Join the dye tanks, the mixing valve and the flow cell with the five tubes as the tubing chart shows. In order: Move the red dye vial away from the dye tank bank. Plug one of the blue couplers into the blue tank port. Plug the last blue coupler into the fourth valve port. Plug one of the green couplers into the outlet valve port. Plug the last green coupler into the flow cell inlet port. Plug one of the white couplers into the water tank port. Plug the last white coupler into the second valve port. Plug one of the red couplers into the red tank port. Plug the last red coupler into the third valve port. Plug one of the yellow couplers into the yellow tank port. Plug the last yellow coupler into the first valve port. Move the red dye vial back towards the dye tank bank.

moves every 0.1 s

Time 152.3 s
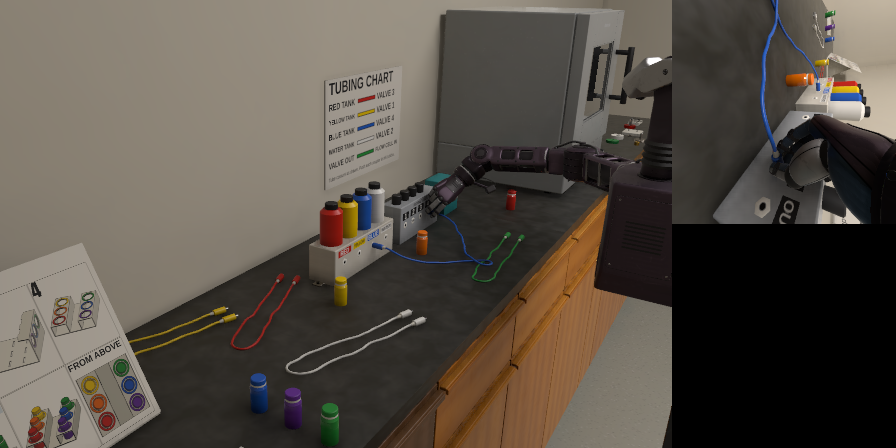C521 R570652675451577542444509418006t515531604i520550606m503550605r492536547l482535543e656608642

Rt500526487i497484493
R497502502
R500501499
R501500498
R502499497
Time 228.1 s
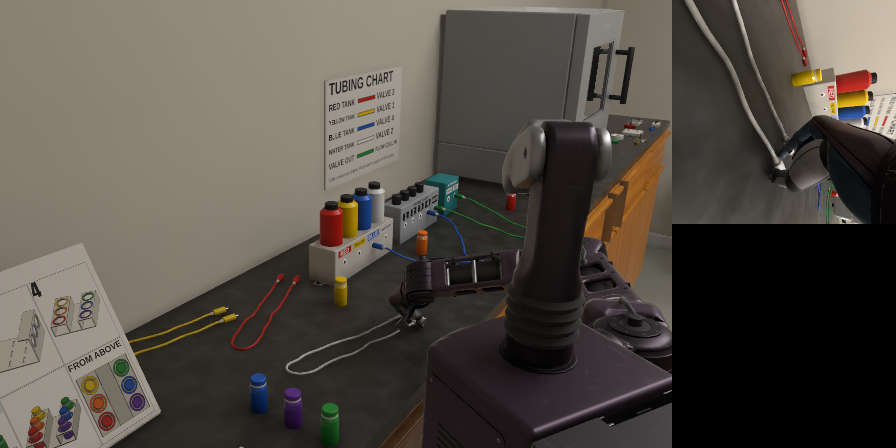C521 R540663537543584534440499580007t512526604i513553606m505537563r492534556l482533550e593606474

R501499499t501504500i501494500
R501491499t501504500
R500482498499499499500t500501500i500498499
R494474493499494499500t501506498i501493497m500500499r500500499l500500499
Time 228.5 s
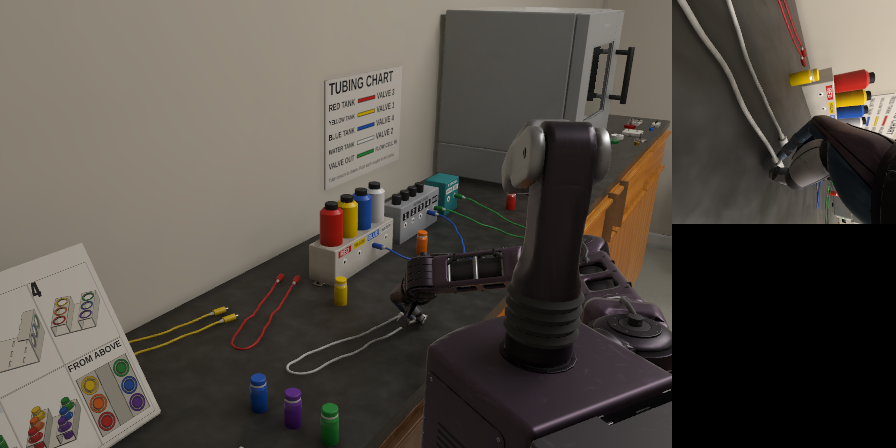C521 R540661537543584533439499579004t513527605i513550606m505537563r492534556l482533550e594604474

R489472487498487499500t501511496i502489496m500500497r500500497l500500498
R487476484498483499500t501507498i501494498
R489482483497481499500m500500497l501500498
R492488484497480499500t500506498m500500497r500500498l501500498
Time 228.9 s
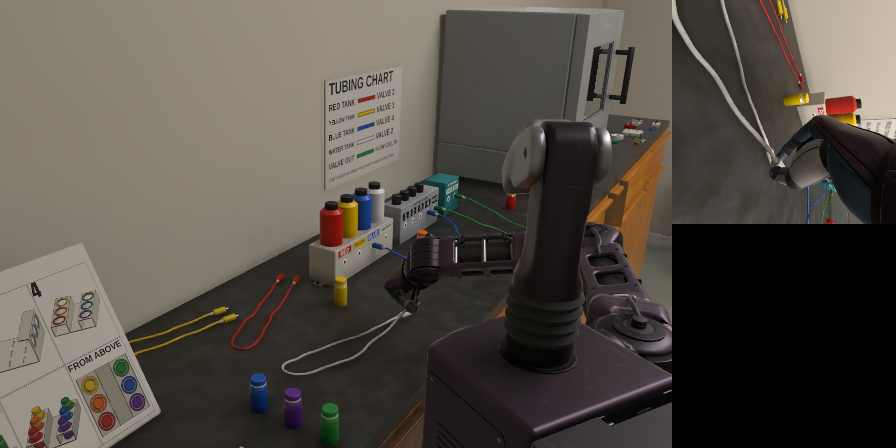C521 R536652533538584538427502568003t513528604i514550605m505537560r492534553l482533549e598599473

R496490485497479499500r500500498
R501493487498479499500t500508498i501493498m500500497r500500498l500500498
R505495489498479498500t501507498r499500498l500500498e519492493
R510498491498480498500t501508497i501492497m500500497r499500498
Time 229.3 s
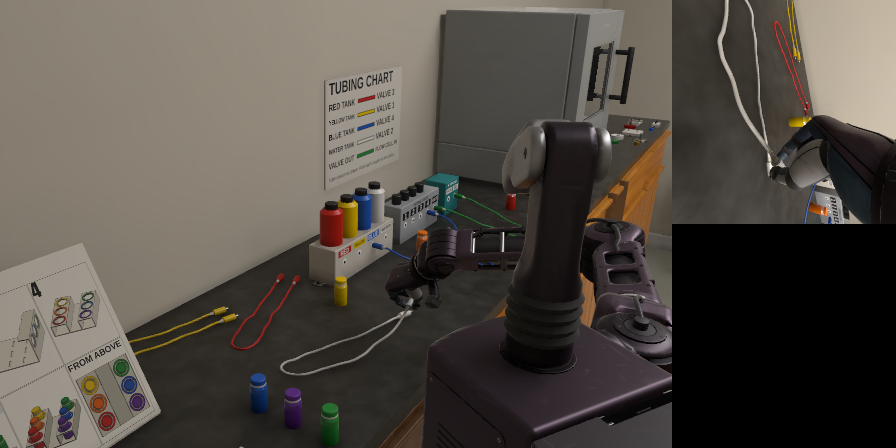C521 R535649527527585546409506542003t512528604i513550605m505537556r492534551l482533546e605597471

R513499492497480498500t501506498i501493498r500500498l500501498
R516501492497480498500t501508497i502492497r500501498
R516501492498480498500t500507498i501494498m500501499
R516501493499479498500
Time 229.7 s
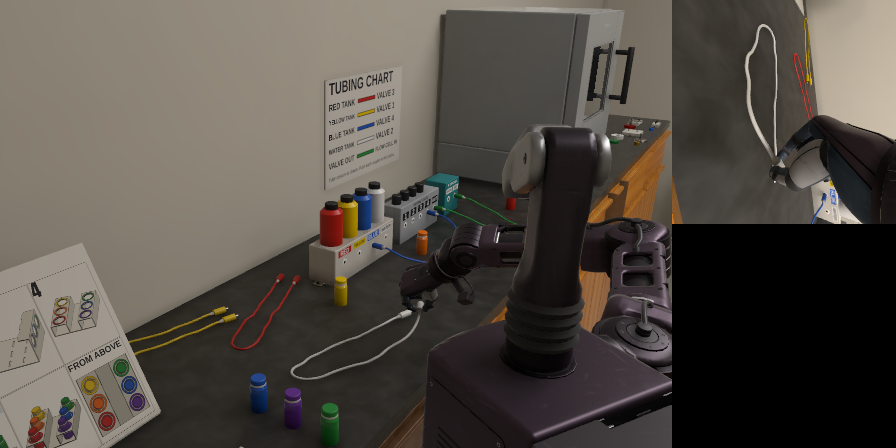C521 R541649525516586549402509516003t513528604i514550605m505537554r492535549l482534544e612596467

R516501493499479497500t500506499r500501500
R516502493499479497500
R516502493499479497500
R516502493499480497500m500499501
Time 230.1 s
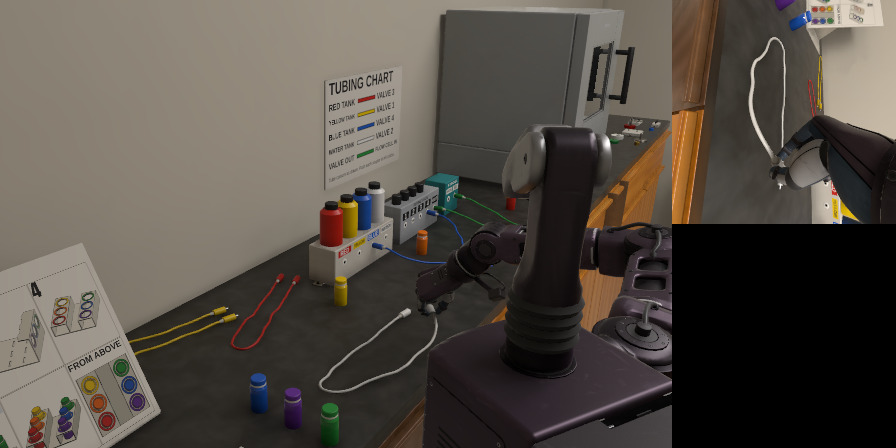C521 R546650522506586550401512491003t513528604i513550605m505538554r492535549l482534544e618598464

R515501494499481497500
R511501494499485497500
R508500495500489498500
R504500497500494499500
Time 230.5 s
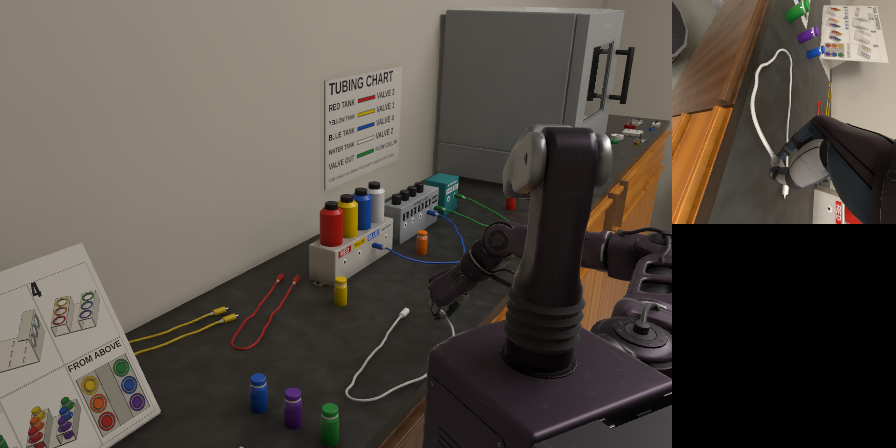C521 R551650520497587550407516467003t513528604i513550605m506537555r492535549l482534544e620600463

hold
hold
hold
hold
hold
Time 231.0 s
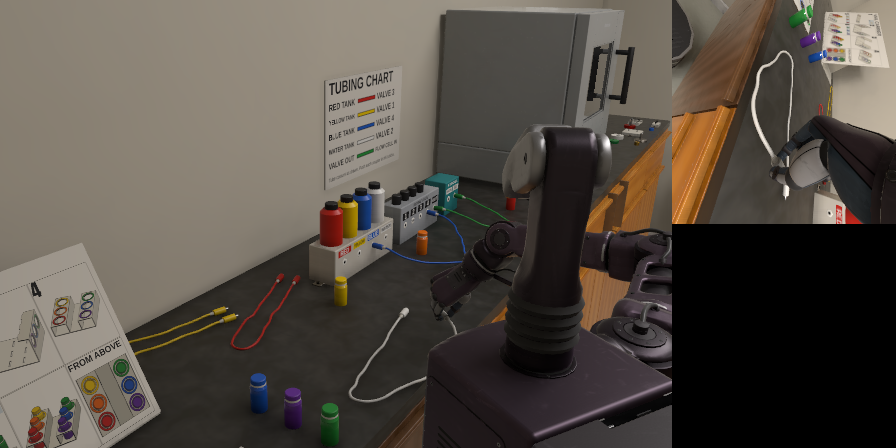C521 R552651520496587550408516465003t513528604i513550605m506537555r492535549l482534544e621600463

B501498501
B502493504
B504487507
B505480511
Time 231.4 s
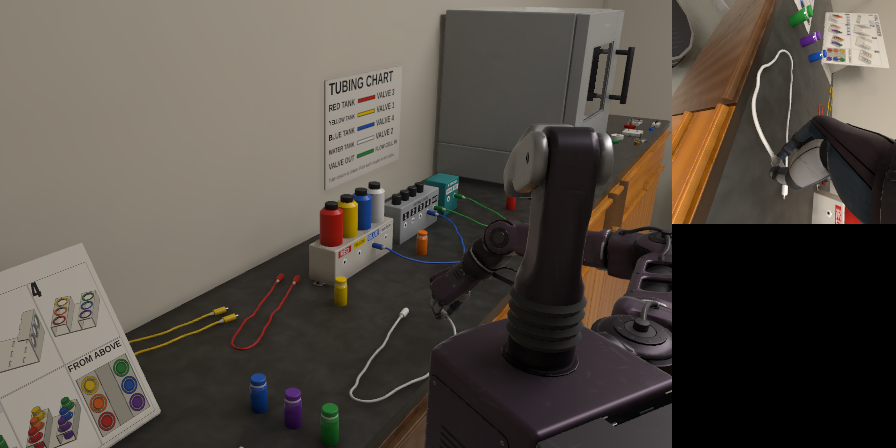C521 R552650522496587550408516464003t513528604i513550605m506537555r492535549l482534544e622600465

B507474515
B510468518
B512462521
B513457524
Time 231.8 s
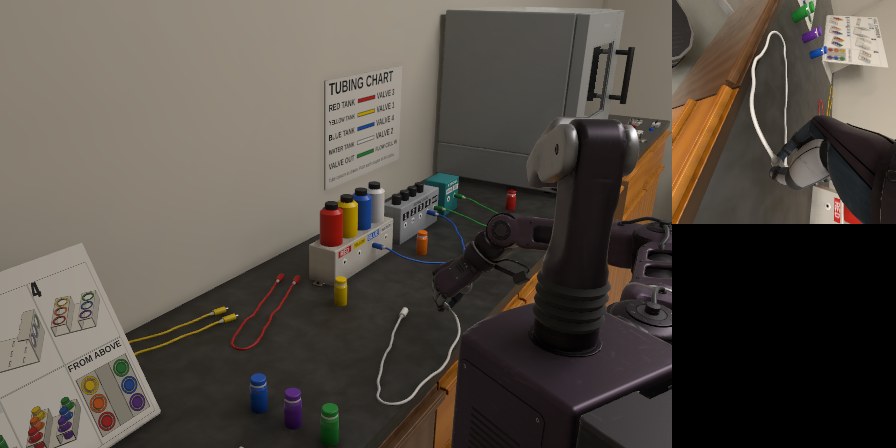C521 R554650531493587549410516460003t513528604i513550605m506537555r492535549l482534544e626600478

B514453527
B516450529
B517445531
B518442533
